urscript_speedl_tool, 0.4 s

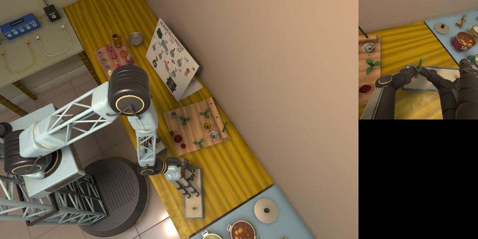R 9 1254 232, 72 69 -3, 2 -6 -100, 3, tips 0 -15 175, 30 107 171, 0 11 178, -30 107 171. Base. Camera 1401, -4 92 39, 100 4 0

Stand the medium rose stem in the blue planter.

speedl(in_tool([-0.017, -0.001, 0.018, 0.00, 0.00, 0.00]), a=5)
rq_move(255)
set_thumb([0.000, 0.000, 0.000])
set_index([0.000, 0.000, 0.000])
set_middle([0.000, 0.000, 0.000])
set_ring([0.000, 0.000, 0.000])
set_base([0.000, 0.000, 0.000])
